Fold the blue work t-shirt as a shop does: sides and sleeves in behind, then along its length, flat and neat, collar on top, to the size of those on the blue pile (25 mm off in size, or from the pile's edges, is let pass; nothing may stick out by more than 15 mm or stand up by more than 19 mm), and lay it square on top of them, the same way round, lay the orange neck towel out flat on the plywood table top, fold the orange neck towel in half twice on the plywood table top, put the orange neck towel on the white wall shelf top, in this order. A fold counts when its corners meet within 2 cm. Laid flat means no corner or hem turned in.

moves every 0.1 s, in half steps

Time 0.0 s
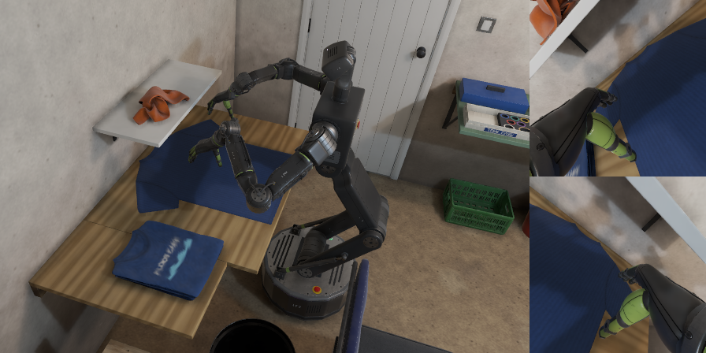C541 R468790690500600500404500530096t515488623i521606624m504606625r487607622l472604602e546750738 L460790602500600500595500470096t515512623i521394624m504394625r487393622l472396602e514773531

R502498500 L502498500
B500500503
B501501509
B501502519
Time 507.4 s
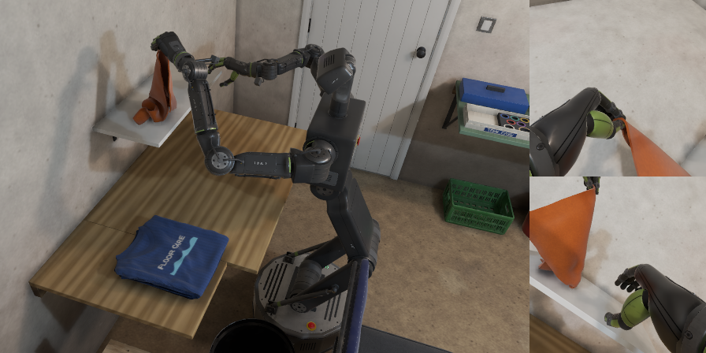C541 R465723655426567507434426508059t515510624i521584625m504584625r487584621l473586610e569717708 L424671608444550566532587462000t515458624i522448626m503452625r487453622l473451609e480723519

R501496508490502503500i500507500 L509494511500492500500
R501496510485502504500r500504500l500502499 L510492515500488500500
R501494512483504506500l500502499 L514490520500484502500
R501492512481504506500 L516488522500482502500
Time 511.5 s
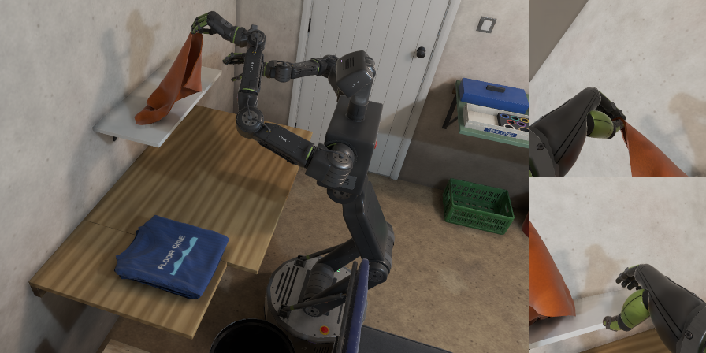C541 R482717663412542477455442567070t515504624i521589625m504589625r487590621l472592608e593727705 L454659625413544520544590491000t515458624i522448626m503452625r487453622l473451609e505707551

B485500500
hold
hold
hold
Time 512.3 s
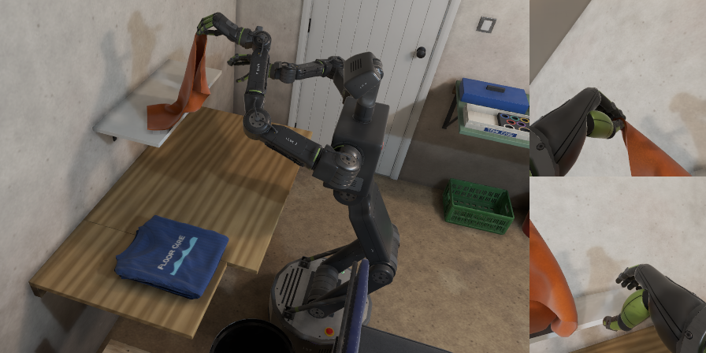C541 R484718663412542477454442567070t515504624i521589625m504589625r487590621l472592608e596727704 L456660624413545520544589491000t515458624i522448626m503452625r487453622l473451609e509707550

hold
hold
R500498498 L500498496
hold
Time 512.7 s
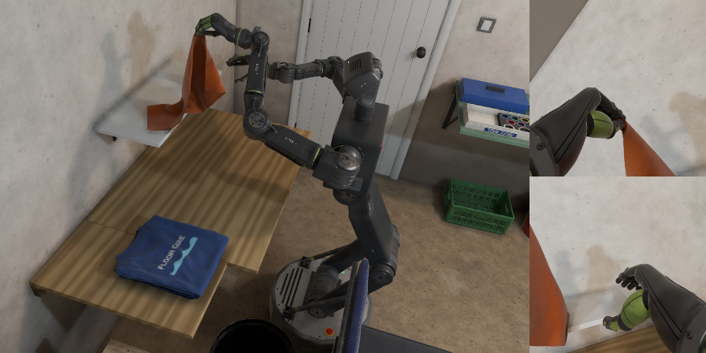C541 R482719663413543477454442567070t515504624i521589625m504589625r487590621l472592608e596727703 L454661625413546520545589490000t515458624i522448626m503452625r487453622l473451609e509707550

hold
hold
hold
hold
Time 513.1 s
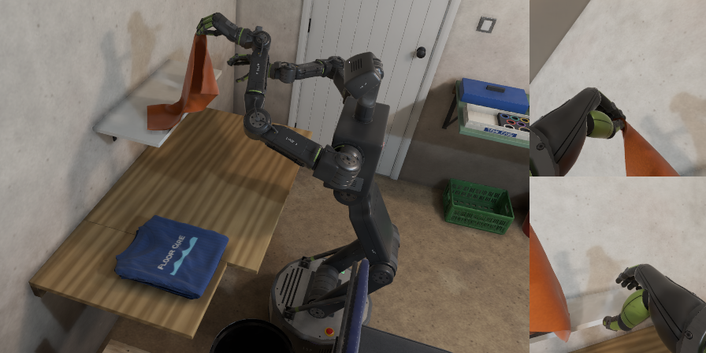C541 R483718663412542477454442567070t515504624i521589625m504589625r487590621l472592608e596727703 L455661624413545520544589491000t515458624i522448626m503452625r487453622l473451609e509707550

hold
hold
hold
hold
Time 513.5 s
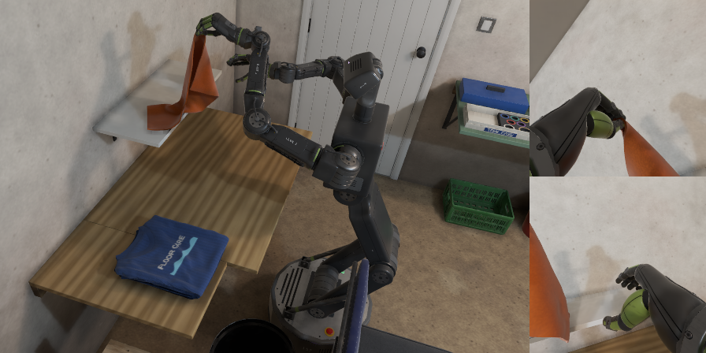C541 R483719663412542477454442567070t515504624i521589625m504589625r487590621l472592608e596727703 L455661624413545520544589490000t515458624i522448626m503452625r487453622l473451609e509707550

hold
hold
hold
hold
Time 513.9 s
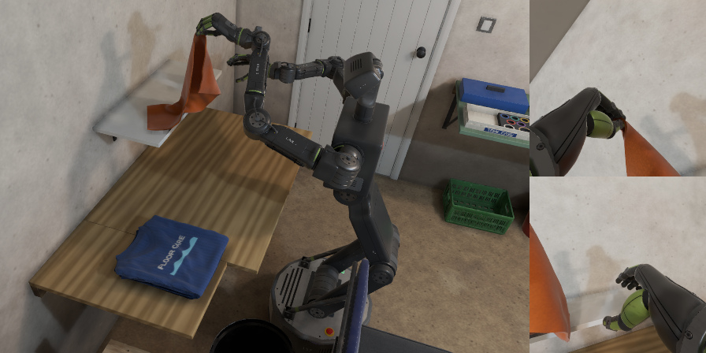C541 R483719663412542477454442567070t515504624i521589625m504589625r487590621l472592608e596727703 L455661624413545520544589490000t515458624i522448626m503452625r487453622l473451609e509707550

hold
hold
hold
hold
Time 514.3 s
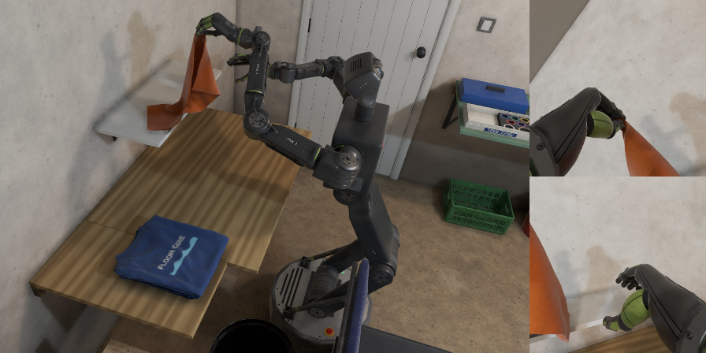C541 R483719663412542477454442567070t515504624i521589625m504589625r487590621l472592608e596727703 L455661624413545520544589490000t515458624i522448626m503452625r487453622l473451609e509707550

hold
hold
hold
hold
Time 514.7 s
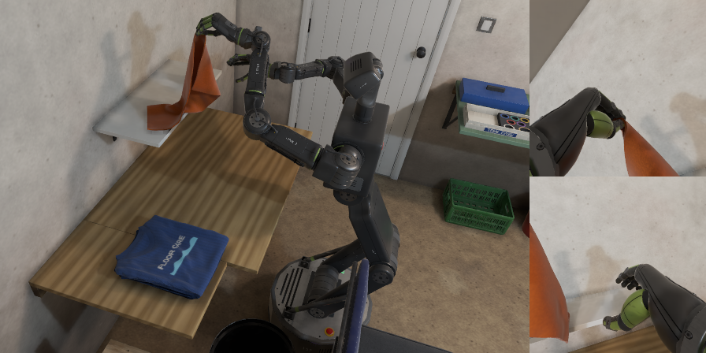C541 R483719663412542477454442567070t515504624i521589625m504589625r487590621l472592608e596727703 L455661624413545520544589490000t515458624i522448626m503452625r487453622l473451609e509707550

hold
hold
hold
hold
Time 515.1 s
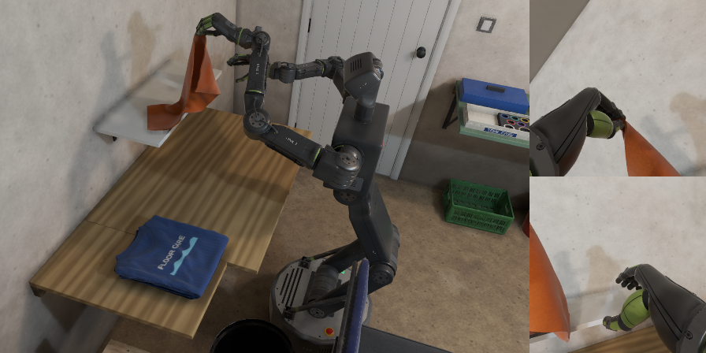C541 R483719663412542477454442567070t515504624i521589625m504589625r487590621l472592608e596727703 L455661624413545520544589490000t515458624i522448626m503452625r487453622l473451609e509707550

hold
hold
hold
hold
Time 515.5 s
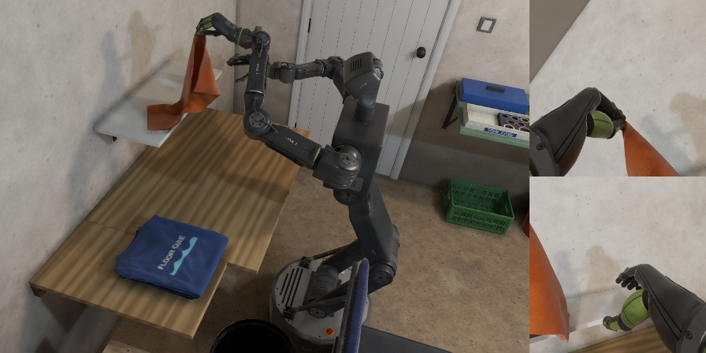C541 R483719663412542477454442567070t515504624i521589625m504589625r487590621l472592608e596727703 L455661624413545520544589490000t515458624i522448626m503452625r487453622l473451609e509707550

hold
hold
hold
hold
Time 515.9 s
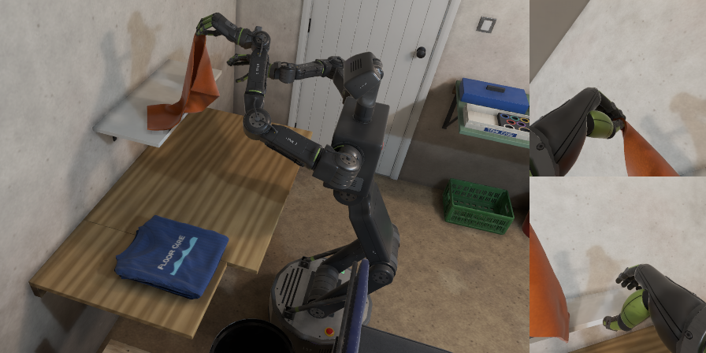C541 R483719663412542477454442567070t515504624i521589625m504589625r487590621l472592608e596727703 L455661624413545520544589490000t515458624i522448626m503452625r487453622l473451609e509707550

hold
hold
hold
hold
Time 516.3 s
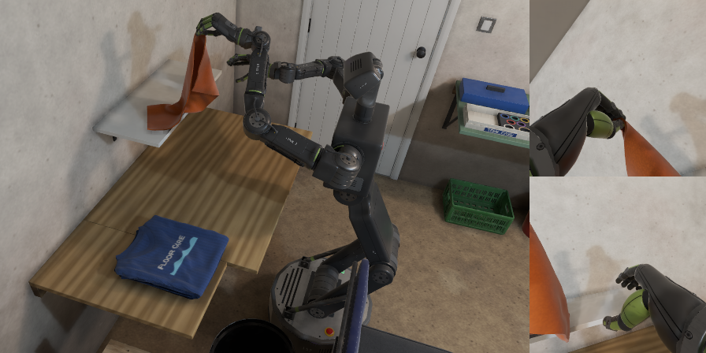C541 R483719663412542477454442567070t515504624i521589625m504589625r487590621l472592608e596727703 L455661624413545520544589490000t515458624i522448626m503452625r487453622l473451609e509707550

hold
hold
hold
hold
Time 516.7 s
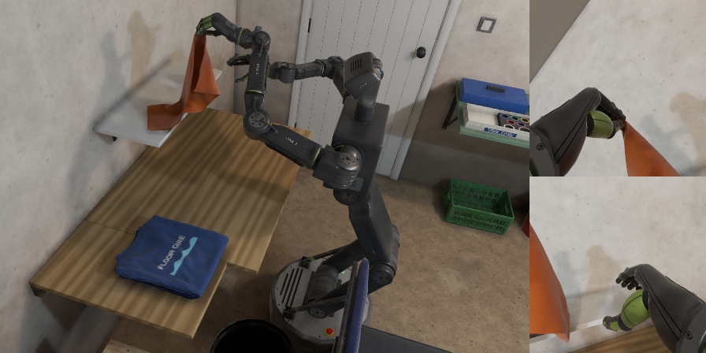C541 R483719663412542477454442567070t515504624i521589625m504589625r487590621l472592608e596727703 L455661624413545520544589490000t515458624i522448626m503452625r487453622l473451609e509707550

hold
hold
hold
hold
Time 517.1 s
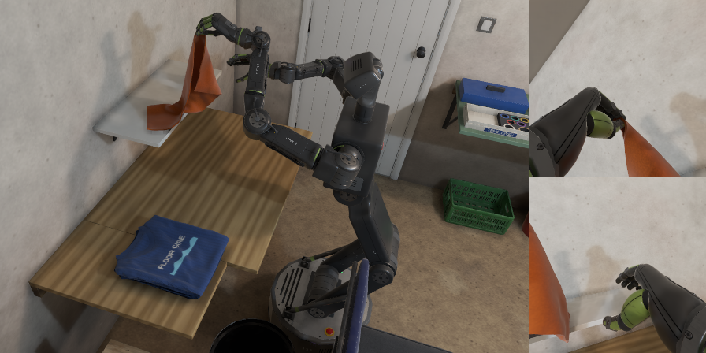C541 R483719663412542477454442567070t515504624i521589625m504589625r487590621l472592608e596727703 L455661624413545520544589490000t515458624i522448626m503452625r487453622l473451609e509707550

hold
hold
hold
hold
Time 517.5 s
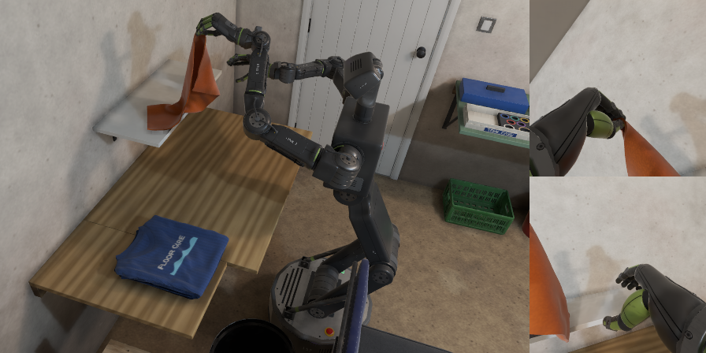C541 R483719663412542477454442567070t515504624i521589625m504589625r487590621l472592608e596727703 L455661624413545520544589490000t515458624i522448626m503452625r487453622l473451609e509707550

hold
hold
hold
hold
hold
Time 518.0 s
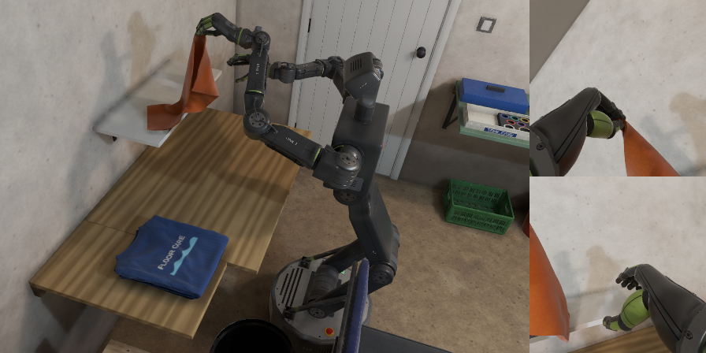C541 R483719663412542477454442567070t515504624i521589625m504589625r487590621l472592608e596727703 L455661624413545520544589490000t515458624i522448626m503452625r487453622l473451609e509707550

hold
hold
hold
hold
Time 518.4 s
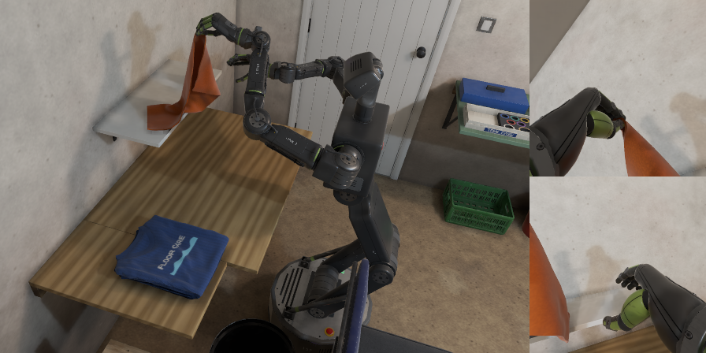C541 R483719663412542477454442567070t515504624i521589625m504589625r487590621l472592608e596727703 L455661624413545520544589490000t515458624i522448626m503452625r487453622l473451609e509707550

hold
hold
hold
hold
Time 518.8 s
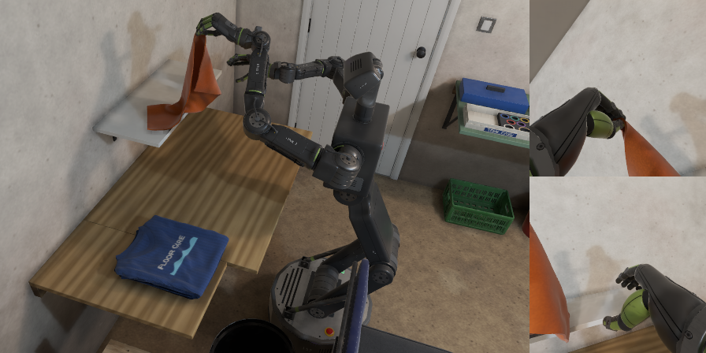C541 R483719663412542477454442567070t515504624i521589625m504589625r487590621l472592608e596727703 L455661624413545520544589490000t515458624i522448626m503452625r487453622l473451609e509707550

hold
hold
hold
hold
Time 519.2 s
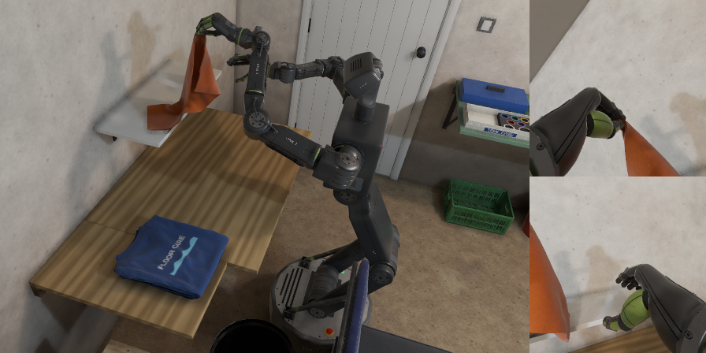C541 R483719663412542477454442567070t515504624i521589625m504589625r487590621l472592608e596727703 L455661624413545520544589490000t515458624i522448626m503452625r487453622l473451609e509707550

hold
hold
hold
hold
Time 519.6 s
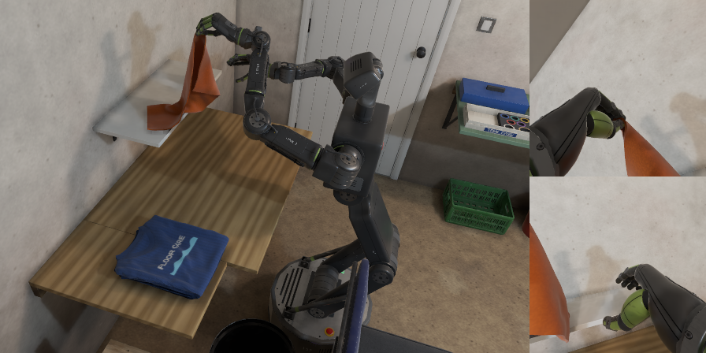C541 R483719663412542477454442567070t515504624i521589625m504589625r487590621l472592608e596727703 L455661624413545520544589490000t515458624i522448626m503452625r487453622l473451609e509707550

hold
hold
hold
hold
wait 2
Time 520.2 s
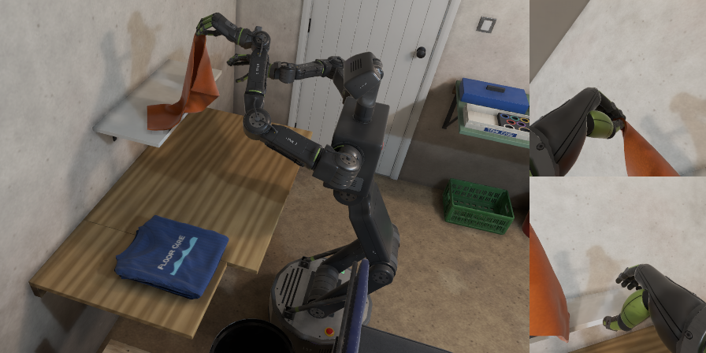C541 R483719663412542477454442567070t515504624i521589625m504589625r487590621l472592608e596727703 L455661624413545520544589490000t515458624i522448626m503452625r487453622l473451609e509707550

L501498494 B499499500
L499498492 B499498499
L497498488 B499497499
L495496487 B498495499
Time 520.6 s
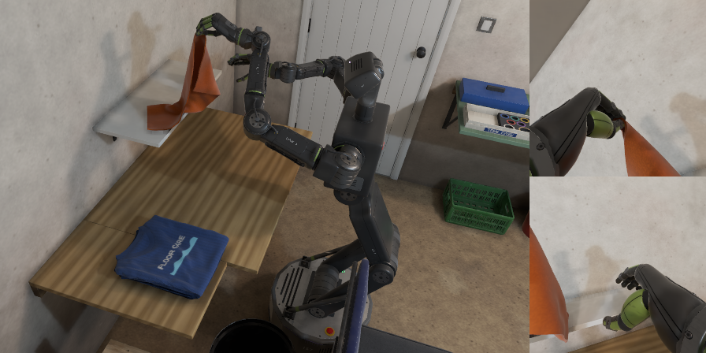C541 R484718664412542477454442568070t515504624i521589625m504589625r487590621l472592608e597727704 L455661624413545520544589490000t515458624i522448626m503452625r487453622l473451609e509708550

L492498483500498500500 B497494498
L492498481 B497493498
L492496479 B497492498
L489496475 B497491498
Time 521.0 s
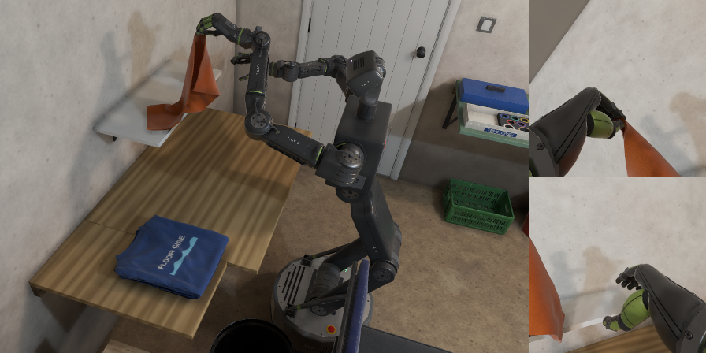C541 R487719667412542478455442568070t515504624i521589625m504589625r487590621l472592608e600727707 L455661624413545520544589490000t515458624i522448626m503452625r487453622l473451609e510708551

L487498474500498500500 B496491497
L485498472 B496490497
L485498470 B496489497
L483496468 B495488497
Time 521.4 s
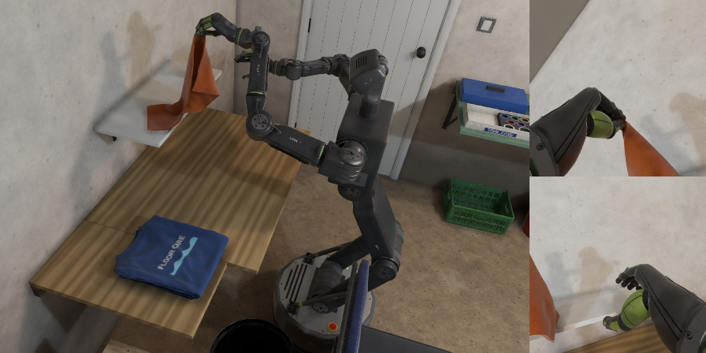C541 R490719672412542478455442568070t515504624i521589625m504589625r487590621l472592608e604727710 L455661624413545520544589490000t515458624i522448626m503452625r487453622l473451609e511709552

L481498468500498500500 B495487496
L484498466 B495486496
L482498466500498500500 B494485496
L478498463e493502471 B494485496
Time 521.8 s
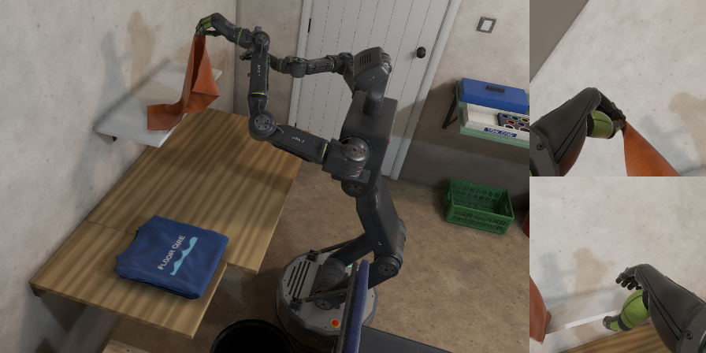C541 R496719679412542479456442569070t515504624i521589625m504589625r487590621l472592608e610727715 L455661624413546520545589490000t515458624i522448626m503452625r487453622l473451609e513711553

L480496462502498500500 B494485495
L478496459 B494485495
L476500459500498500500 B494484496
L478498459 B494484496
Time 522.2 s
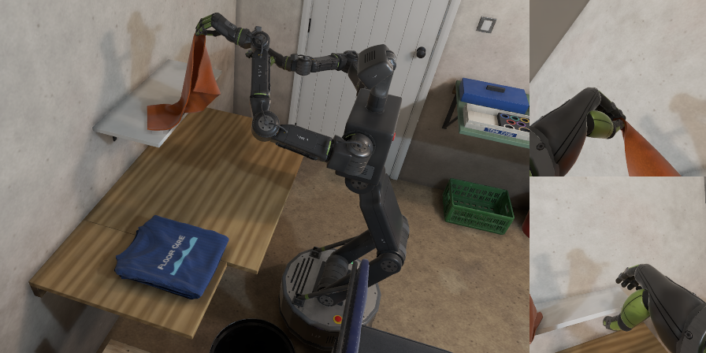C541 R502718686412542481457442569070t515504624i521589625m504589625r487590621l472592608e616727721 L455661624413545520544589490000t515458624i522448626m503452625r487453622l473451609e516712554

L478498461500498500500 B493484495
L478498461500496500500 B493484495
L478498459 B494484496
L478498461 B494485496
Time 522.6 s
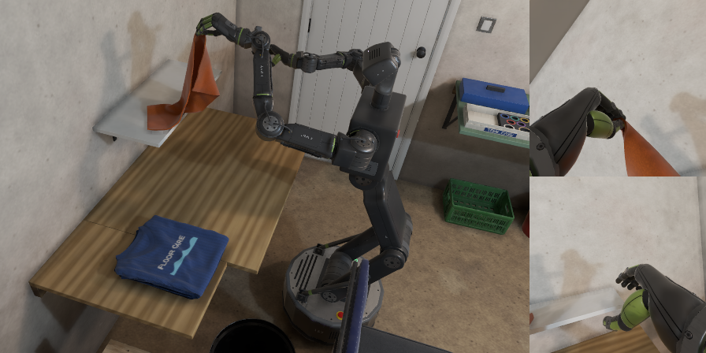C541 R508718693411542482458442570070t515504624i521589625m504589625r487590621l472592608e623727726 L455661624413545520544589490000t515458624i522448626m503452625r487453622l473451609e519713556

L478498461500498500500 B494485496
L478498461 B494485496
L480498464 B494486496
L482498466500498500500e498498480 B494486496
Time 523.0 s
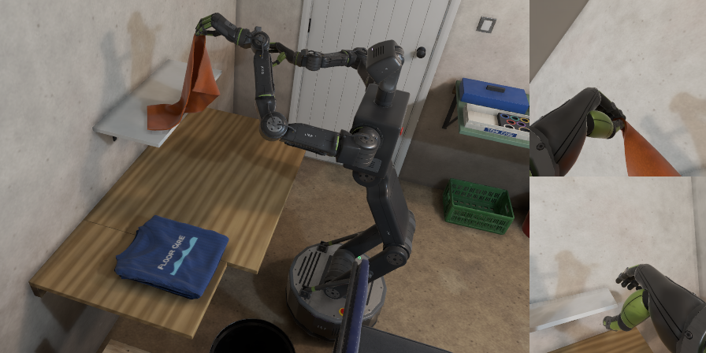C541 R514719699411542483459442570070t515504624i521589625m504589625r487590621l472592608e629727731 L455661624413545520544589490000t515458624i522448626m503452625r487453622l473451609e523714558

L484496466 B495487496
L484496466502498500500 B495487496
L481500470 B495488496
L483500472500498500500 B496489497
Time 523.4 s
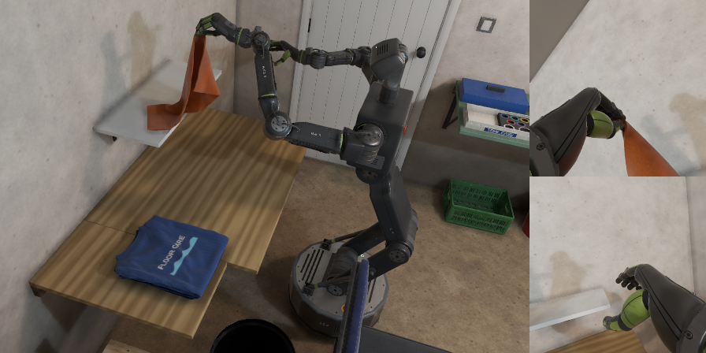C541 R519719705411542484460442571070t515504624i521589625m504589625r487590621l472592608e635727736 L455661625413545520544589491000t515458624i522448626m503452625r487453622l473451609e526714560

L489498475 B497490497
L487498474 B497491498
L488498477 B496492498
L490498479500498500500 B497493498
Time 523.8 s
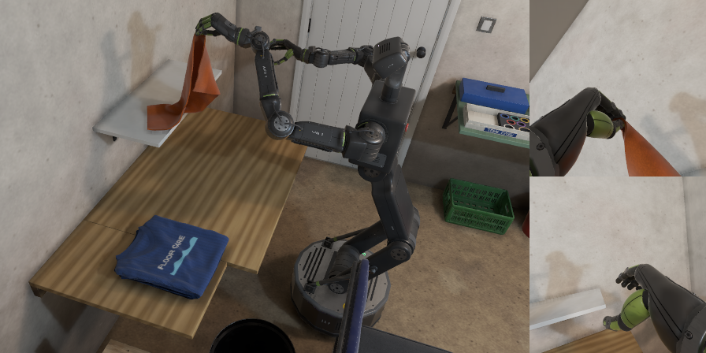C541 R523719709411543485460442571070t515504624i521589625m504589625r487590621l472592608e639727739 L455661625413546520544589490000t515458624i522448626m503452625r487453622l473451609e528715561

L494498481 B498494498
L496498485 B498495498
L495500489 B498496499
L497498490 B499497499
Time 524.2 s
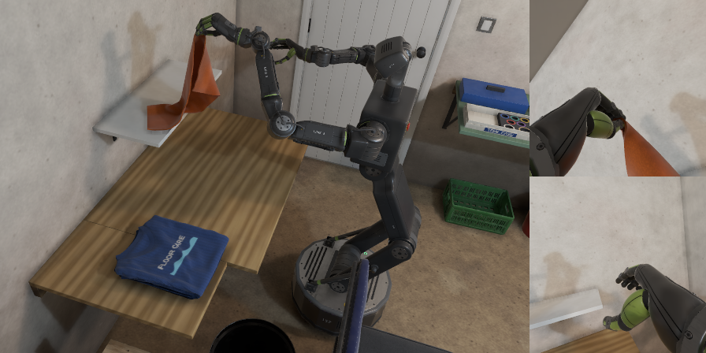C541 R525719711411542485461442571070t515504624i521589625m504589625r487590621l472592608e641727741 L455661625413546520544589490000t515458624i522448626m503452625r487453622l473451609e530715562

hold
hold
hold
hold
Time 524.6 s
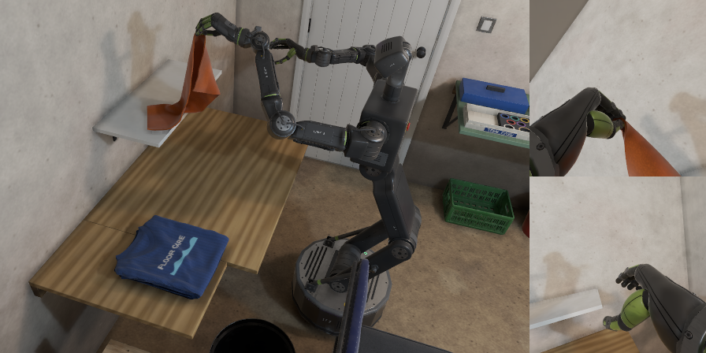C541 R525719711411543485461442571070t515504624i521589625m504589625r487590621l472592608e642727741 L455661625413546520544589490000t515458624i522448626m503452625r487453622l473451609e530715562

hold
hold
hold
hold
hold
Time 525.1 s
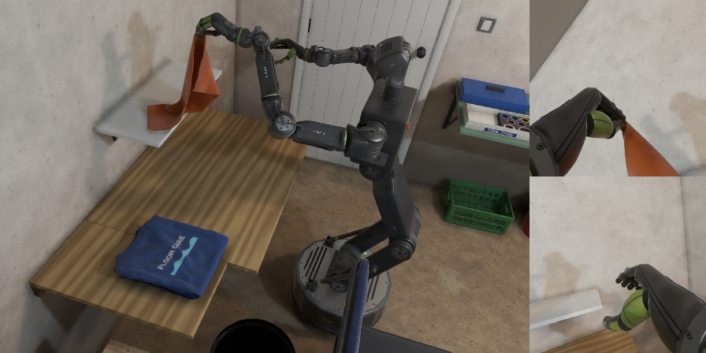C541 R525719711411542485461442571070t515504624i521589625m504589625r487590621l472592608e642727741 L455661625413545520544589490000t515458624i522448626m503452625r487453622l473451609e530715562

hold
hold
hold
hold
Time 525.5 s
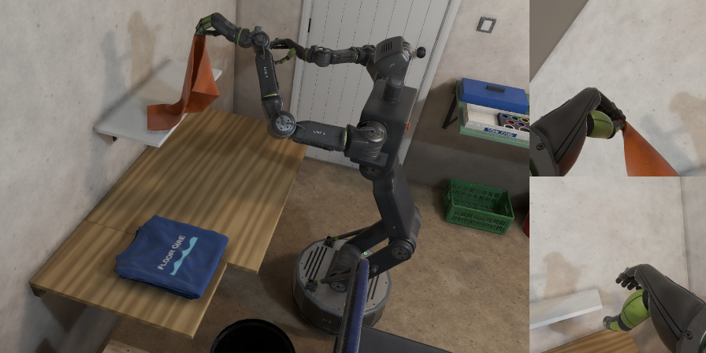C541 R525719711411542485461442571070t515504624i521589625m504589625r487590621l472592608e642727741 L455661625413546520544589490000t515458624i522448626m503452625r487453622l473451609e530715562

hold
hold
hold
hold
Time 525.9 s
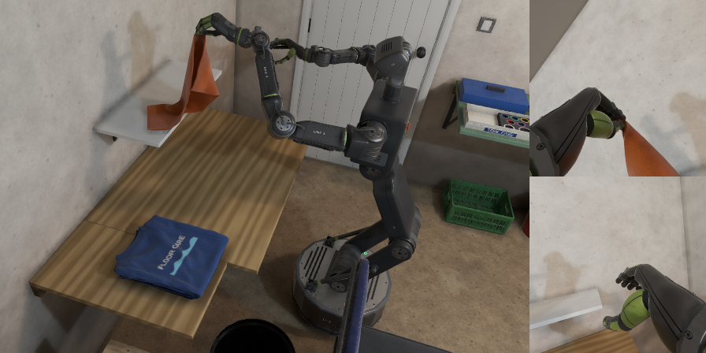C541 R525719711411542485461442571070t515504624i521589625m504589625r487590621l472592608e642727741 L455661625413546520544589490000t515458624i522448626m503452625r487453622l473451609e530715562

hold
hold
hold
hold
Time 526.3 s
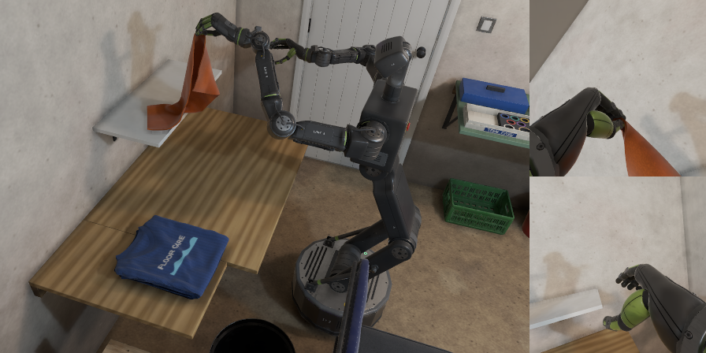C541 R525719711411542485461442571070t515504624i521589625m504589625r487590621l472592608e642727741 L455661625413546520544589490000t515458624i522448626m503452625r487453622l473451609e530715562

hold
hold
hold
hold
R503500492t500490500i500510500m500511500r500510500l500508496 L506502501
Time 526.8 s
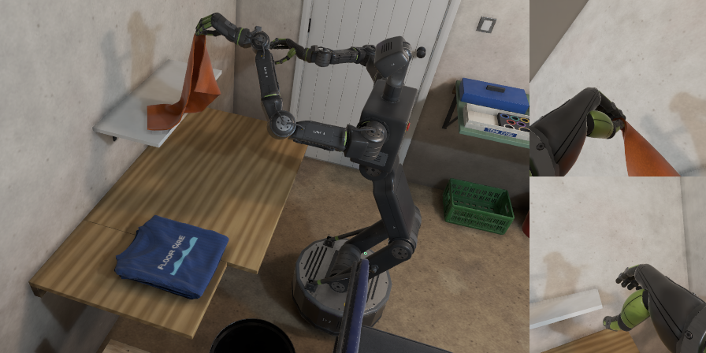C541 R525719711411542485461442571071t515504624i521590625m504589625r487590621l472592608e642727741 L455661625413545520544589490000t515458624i522448626m503452625r487453622l473451609e530715562

R504502486498500502500t500488500m500513500r500513500l500510496 L511506505500502500500
R504504482496500504500i500508500r500510500 L517510510500504498500
R504504478494500503500i500504500r500504500 L519512512500504498500
R505506472494498503500 L522516517498506498500
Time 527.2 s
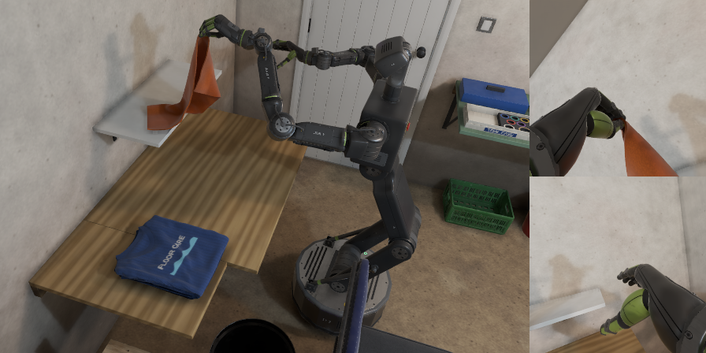C541 R525720707410540483462444573094t514492624i521601626m504602625r487602622l472601604e640728741 L458664628414546522545589489000t515458624i522448626m503452625r487453622l473451609e530717562

R505508468494498503500 L526518519498508496500
R506510466492500503500 L530520521498508496500
R506512464490500503500 L532522524498508496500
R506512464491498505500 L531524526498508496500
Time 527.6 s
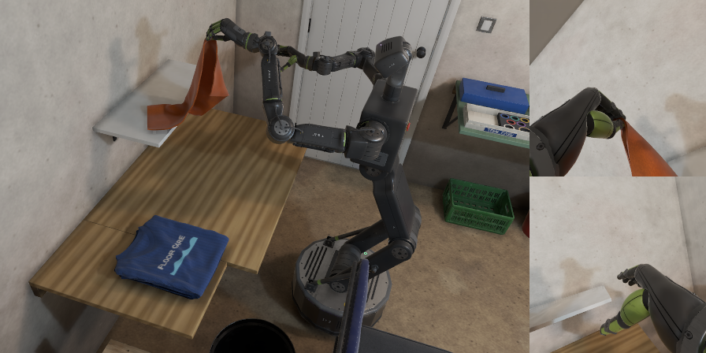C541 R526723700409537480462448577095t514492624i521601626m504602625r487602622l472601604e637730740 L464669633417549526547587485000t515458624i522448626m503452625r487453622l473451609e529720563

R506512462491498505500 L531524526500508496500
R506512464491498505500 L533524526500508496500
R506512462491498505500e477508493 L531524526498508496500
R508512465490500503500 L532522524498508496500
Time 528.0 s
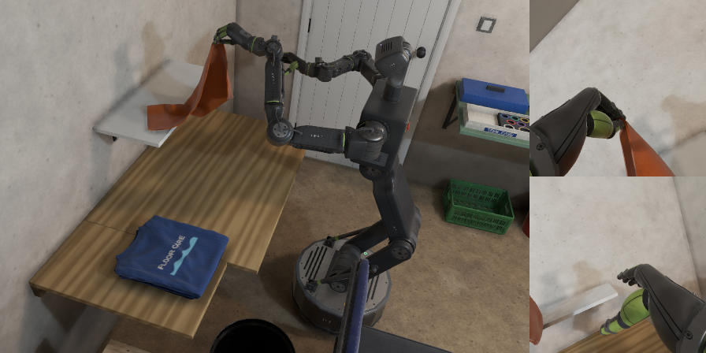C541 R527726693408532477463452580095t514492624i521601626m504602625r487602622l472601604e633733739 L471675640420552531548586481000t514458624i522448626m503452625r487453622l473451609e529723564

R508510463490500503500 L531522526498508498500
R506512462491498505500 L531524526498508496500e500508500
R506512464491498505500 L531524526498508496500e500508500
R506512464491500505500 L532522524498508496500e499512506
